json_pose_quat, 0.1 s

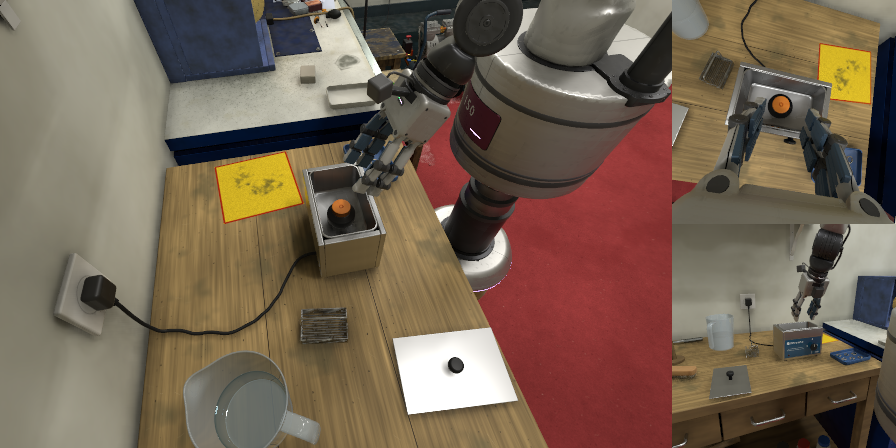R 459 166 189, 50 0 -87, -1 -100 0, 56. Camera 588 541 595, -12 -56 -82, -98 21 0
{"arm": {"position": [0.459, 0.166, 0.189], "rotation": [0.001, 0.966, -0.004, 0.258], "gripper": 0.056}}

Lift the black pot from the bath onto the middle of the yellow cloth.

{"arm": {"position": [0.461, 0.166, 0.186], "rotation": [0.002, 0.965, -0.004, 0.262]}}
